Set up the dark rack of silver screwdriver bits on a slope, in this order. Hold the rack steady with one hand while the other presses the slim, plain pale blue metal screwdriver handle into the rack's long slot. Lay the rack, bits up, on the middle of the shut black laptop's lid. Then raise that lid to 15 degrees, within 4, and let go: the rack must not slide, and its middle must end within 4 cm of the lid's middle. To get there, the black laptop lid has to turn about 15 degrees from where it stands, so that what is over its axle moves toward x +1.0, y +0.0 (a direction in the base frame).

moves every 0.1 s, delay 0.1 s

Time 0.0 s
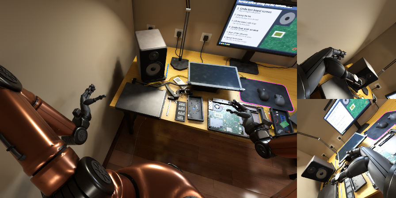C555 R594645343426500568565529571080t513490603i518589604m503590605r489590602e607569268 L438632354569491572571489430081t513510603i518411604m503411605r489410602e404564304

hold
Lm500501500
Li498500500m500516499r500509501
Li496500500m500537488r500536496
Li496500500m501547468r502554473
Li497500500m502535463r502544457
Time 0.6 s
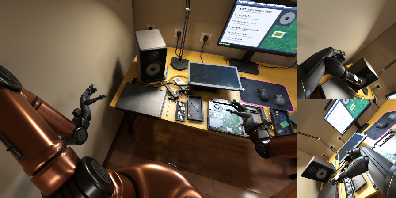C555 R594645343426500567565529571080t513490603i518589604m503590605r489590602e607569268 L438632354569491572571489430073t513510603i515411604m503438599r489434602e404564304

Lr502521462
hold
Lm500501494
Lm500500496r500499496
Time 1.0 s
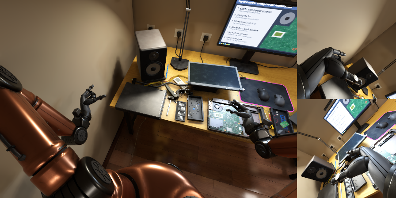C555 R594645343426500567565529571080t513490603i518589604m503590605r489590602e607569268 L438632354569491572571489430060t513511603i513411604m505464566r491467559e404564304

Rm500499500 Lm500500497
Ri498500500m500484499r500491501
Ri496500500m500463488r500464495
Ri496500500m501453468r502446473
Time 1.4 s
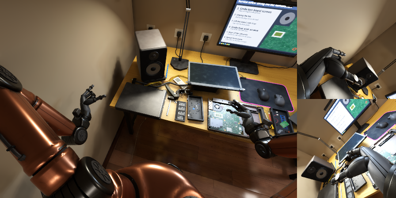C555 R594645343426500567565529571078t513490603i516589604m503571603r489576603e607569268 L438632354569491572571489430061t513511603i513411604m505464563r491466556e404564304

Ri497500500m502465463r502457456
Rr502480461
Rr501497479
Rm500498494
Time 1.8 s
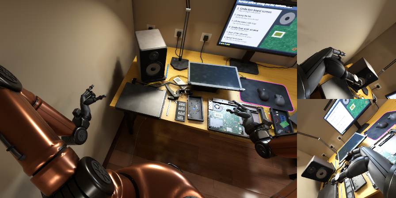C555 R594645343426500567565529571060t513490603i513589604m505537568r491533560e607569268 L438632354569491572571489430061t513511603i513411604m505464563r491466556e404564304

Rt500501500i500499500m500500496r500500497 Lt500499500i500501500
R498501500502498494500t500505501i500496501m500500497 L504502501503503505500t500492501i499509500
R494504500506494484500t500522504i500479504m500500497r500500498 L511504503508508513500t500488496i500514493
R489507500508491477500t500502501i500499501m500500499r500501500 L519508506512512519500t500485490i500515487
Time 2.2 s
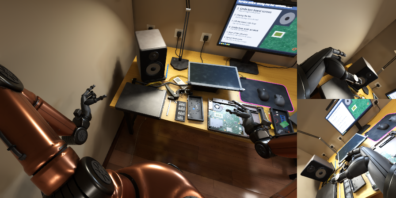C555 R594646343425503566565523573055t513493604i513586605m505536563r492533556e607570269 L440632354572493569569495428053t513506604i512418604m505464563r491466556e404565304

R486510500509491476500 L526511508513513520500t500487487i501511488
R484513499509491476500t500491498i500509498 L531513509513512520500t500490490i501510493
R483514499509491476500 L534515509512512520500t501489495i501511498
R481514500509491476500r500499500 L534516509512512520500t501490498i501511500
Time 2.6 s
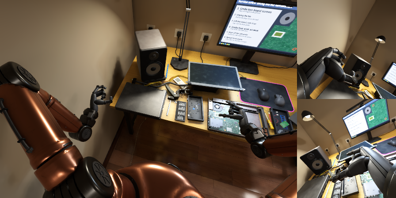C555 R586652342422526556555486583055t513494604i513586605m505536562r492534556e606575273 L454639358585506552548532418025t513488591i514436591m505464563r491466556e408575313

R480515501509491476500 L534517509512512520500t501489499i500505500
R481516501509491476500 L535518509512512520500t500494500i500502500
R482516501508491476500 L534518509512512520500t500499499i501505498m500500499r500500498
R481516501508491475500 L534519509512512521500t500503500i500502500r500500499
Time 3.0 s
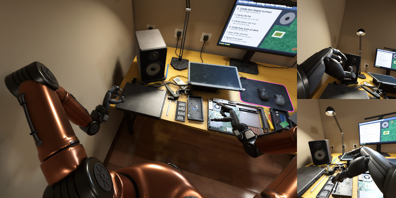C555 R579658343426544552536461585055t513493604i513586605m505536562r492533556e604578277 L467646361589521541524555420013t514478591i514442591m505464563r491466556e414579319

R481516502509490475500 L533519509512512521500t500499500
R481516502509491476500 L533519509512512520500t500498499i500503499
R481516502508491476500 L533520509512513520500t501488496i502511495m500500498r500500498
R481517502508491476500 L533522508513513520500t500497499i500503499m500500501r500500501
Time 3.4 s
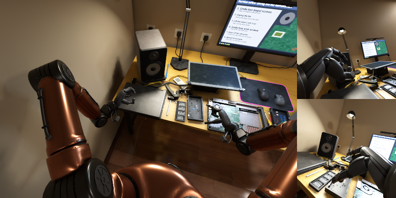C555 R571666343439562550507442581055t513493604i513586605m505536562r492533556e601581282 L482655364586542531490572431010t514478590i515446591m505464562r491466555e424582326

R482517503509491476500e486505516 L532522508513512520500t500501501i499496502
R482518503509491476500 L532522508512511520500
R482518503509490475500 L533523508512512521500e535502510
R482518503508491476500 L532523508512512521500
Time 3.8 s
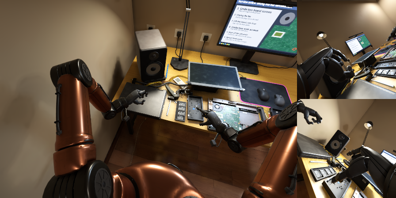C555 R564675345458574552474435572055t513493604i513586605m505536562r492533556e595583289 L496666368575560526457575450009t514476590i514445591m505464563r491466556e436585331

R482518504508491476500 L531524508512512521500
R482518504509491476500 L530525507512512520500
R482518504509491476500 L530525507512512520500
R483519504509491476500 L530526507512512520500
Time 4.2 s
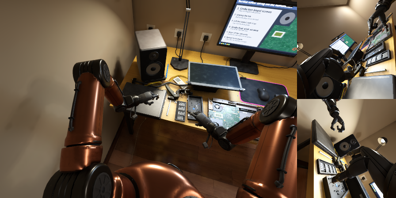C555 R557683347478579558443442558055t513493604i513586605m505536562r492533556e589586295 L509678371559576526428564475010t514477590i514444592m505464563r491466556e451587334

R483519504509491475500 L529527507513512520500
R483519505509491475500 L529527507513512520500
R483520505508491476500 L529528507512512521500
R485518505508491476500 L526526506512511521500
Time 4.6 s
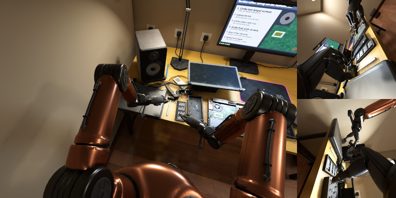C555 R549692350501574568415464540055t513493604i513586605m505536562r492533556e577591302 L522692375537587533408538503010t514477590i514444592m505464563r491466556e470592334

R487516504509491476500 L523523504513511520500
R489513503509491475500e470507512 L518518503513512520500
R492510502509491476500e469506511 L514514502512512520500
R495506501506494482500e478503507 L509509501509509515500
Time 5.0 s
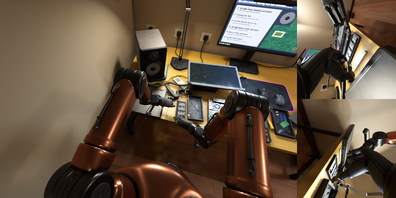C555 R545698351515561578403493524055t513493604i513586605m505536562r492533556e565594308 L530700377518588545403507525010t514477590i514444592m505464563r491466556e484594331

R498502500503497492500 L504503501505504507500
hold
R500500500
hold
R500505503500501500500 L502505500
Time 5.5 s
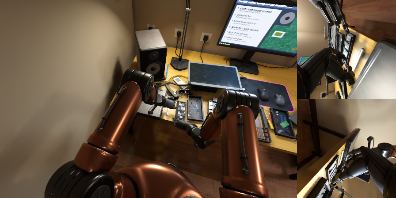C555 R545698352517557580402500521055t513493604i513586605m505536562r492533556e563594308 L531701377514586548404500528010t514477590i514444592m505464563r491466556e487594330

R501512508 L504513501
R502516510 L504517502
R502514509 L503515501
R501511506 L502512500
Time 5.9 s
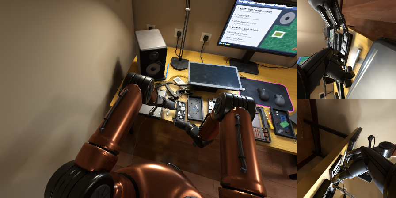C555 R545703355518557580403500522055t513493604i513586605m505536562r492533556e562599308 L532706378514587548404500528010t514477590i514444592m505464563r491466556e488599330

R501508504 L500509500
R501505503 L499506500
hold
L499501500
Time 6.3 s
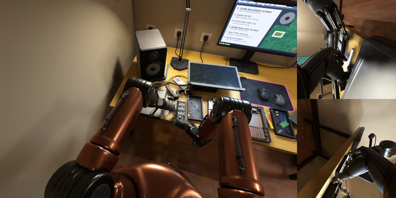C555 R546707357518557580403500522055t513493604i513586605m505536562r492533556e562603308 L533710378514586548404500528010t514476590i514444591m505464563r491466556e488603330

Rt500508500i500493500 Lt501496501i501504501
Rt500505501i500494501
Rt500507501i500494501m500500499r500501498 Li500505500
Rt500511501i500491501m500500497r500500497 Lt500498500i500505500
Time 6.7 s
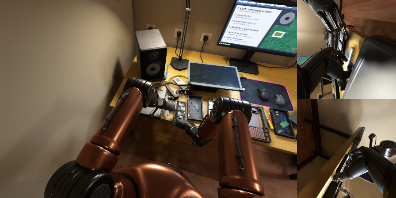C555 R546707357518557580403500522047t513498605i513580606m505536562r492533556e562603308 L533710378514586548404500528006t515473591i515447592m505464563r491466556e488603330

Li500505500
Rm500500497r500500498 Lt500499500i500505500
Ri500494500m500500497r500500498 Lt500504500i501505500
Rt500507500i500493500r500500498 Li501505500
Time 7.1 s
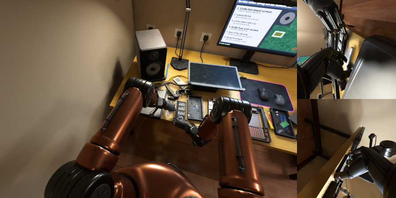C555 R546707357518557580403500522041t512503605i513576606m505537559r492534552e562603308 L533710378514586548404500528002t514472591i515452592m505464563r491466556e488603330

Rm500500497r500500498 Lt500499499i500501499
Rt500508500r500500498 Lt500494498i500502498m500500498r500500498
Lt501492498i501503498m500500497
Rt501509500i501492500m500500498r500501498 Lr500500497
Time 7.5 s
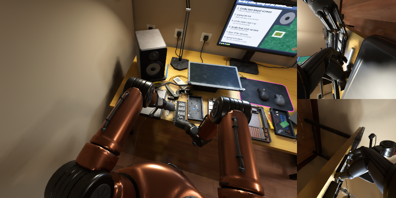C555 R546707357518557580403500522041t512503605i513576606m505537555r492534550e562603308 L533710378514586548404500528001t514472590i516454591m505464562r491466555e488603330

Li501505498m500500497
Lm500500497r500500498
Rm500501499r500501499 Lr500500498
L499500499m500500497r500500498
L499496499
L501492499m500500497r500500498
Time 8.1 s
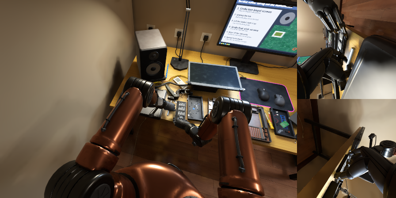C555 R546707357518557580403500522041t513503605i513576606m505537553r492535548e562603308 L533710378514586548404500528001t514472590i516454591m505464557r491466551e488603330

L505487499t500497498i500503498r500499498
L509486497500499500500t500498499i500502499m500499499
L516488494500498500500m500499501
L521493492500498500500m500500502r500499501
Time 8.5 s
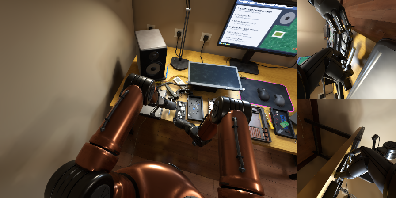C555 R546707357518557580403500522041t513503605i513576606m505538553r492535548e562603308 L534705378514586548404500528001t515472590i516454591m505463554r491466549e489598329

L522498492500498500500r500500501
L518502493
L513506495500499500500
L507507498500498500500
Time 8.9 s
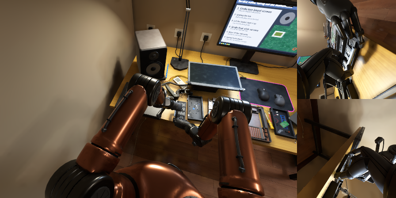C555 R546707357518557580403500522041t513503605i513576606m505538553r492535548e562603308 L544704374512587549403500525001t515472590i516454591m505463556r491465550e494598327

L503504499
hold
hold
L500500500
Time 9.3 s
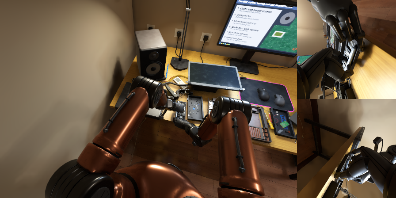C555 R546707357518557580403500522041t513503605i513576606m505538553r492535548e562603308 L545706374511587549403500523001t515472590i516454591m505463556r491465550e494599327

L500502500
L500503500t500498499m500500501
Lt500499500i500501500
Lt500501500i500499500m500500499
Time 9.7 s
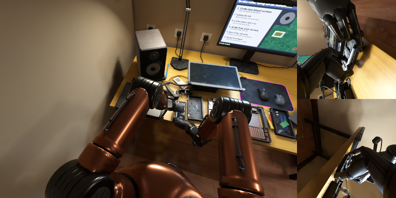C555 R546707357518557580403500522041t513503605i513576606m505538553r492535548e562603308 L545707374512587549403500523001t515472590i516454591m505463556r491465550e494600327

Lt500504500i500497500m500500499
Lt500506500i499494500
Lt500505500i499492500m500500503r500501503
Lt500502500m500500505r500501504
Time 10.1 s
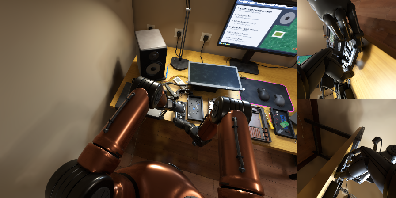C555 R546707357518557580403500522041t513503605i513576606m505538553r492535548e562603308 L545707374512587549403500523007t514476590i515450591m505463556r491465550e494600327

Lm500500505r500501504
L499499499t500499500m500500504r500500503
L495495500
L491492501
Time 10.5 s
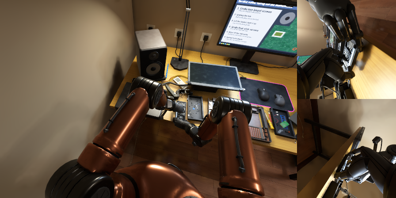C555 R546707357518557580403500522041t513503605i513576606m505538553r492535548e562603308 L544706374512587549403500523010t514477590i515445591m505464562r491466555e494599327

L489494502
L490500502e499498500
L493504502e501504500
L498507500e500507500
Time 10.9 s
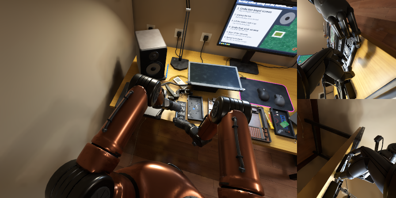C555 R546707357518557580403500522041t513503605i513576606m505538553r492535548e562603308 L540706375512587549403500523010t514476590i515445591m505464562r491466555e493598327

L499508500
L500508499
Li500499502
Li499498503
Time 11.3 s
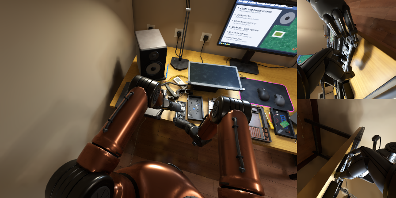C555 R546707357518557580403500522041t513503605i513576606m505538553r492535548e562603309 L541707375512586549403501523009t514476590i515446589m505464562r491466555e493600328

hold
L498507499i499497504
hold
Rt500506500i500493500r500501499 L498506499i499496505
Rt500502500i500498500r500500499 L498499499
Rt500499500i500501500r500499500 L499491499i499496505
Rt500497500i500503500r500499501 L503486499i499497503
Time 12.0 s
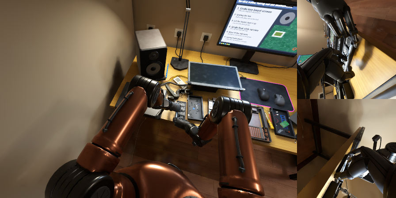C555 R546707357518557580403500522042t512502605i513576605m505538553r492536547e562603309 L540706375512587549403501523010t514476590i514445592m505464562r491466555e493599328

Rt500495500i500505500r500500501 L506485498i500500499
Rt500488498i500513498m500499504r500499504 L504491499i501502497
Ri500510498m500499506r500499505 L502496500
Rt500493499i500505499m500499506r500499505
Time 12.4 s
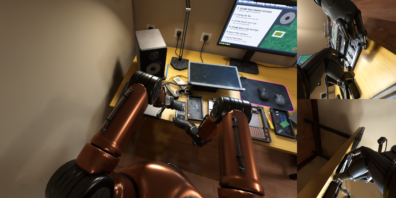C555 R546707357518557580403500522055t512494604i513587604m505537555r492534550e562603308 L542701374511587549403500523010t514477590i514444592m505464562r491466555e493594327

Rm500500505r500500504
Rm500500504r500500503
hold
Lt500502503i499497504
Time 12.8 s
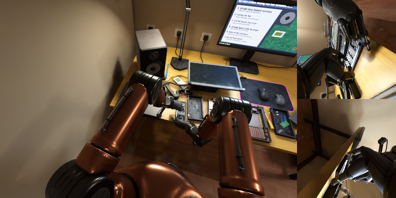C555 R546707357518557580403500522060t512489603i513589604m505536562r492534555e562603308 L542701374512587549403500523010t514477590i515444592m505464562r491466555e493594327

Lt500511511i498487512
Lt501522514i498475513
Lt500527510i499475507
Lt498524502i500481500
